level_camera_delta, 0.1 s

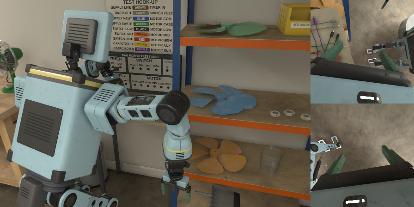R 73 898 841, 1 100 -1, 88 -1 -48, 110. L -246 607 1379, 44 77 -47, -70 -4 -72, 110. Base. Camera 1611, -1 44 90, 100 3 0

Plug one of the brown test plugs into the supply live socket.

R500500500 L496509497502505494500 B500500500
